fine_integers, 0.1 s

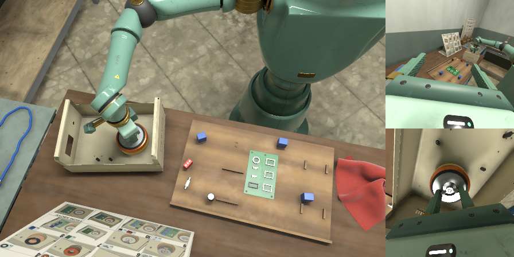R 440 -583 73, 0 1 -100, -71 -70 0, 41. L 403 243 404, 49 -86 -13, -87 -48 -6, 110. Camera 755 -316 892, -39 -8 -92, -9 99 -4
43992,-58273,7298,-28927,12145,42,4065,40329,24252,40363,16779,-10524,15245,11000

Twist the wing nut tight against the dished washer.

43980,-58339,7250,-24860,19263,77,3480,40359,24205,40364,16780,-10526,15244,11000
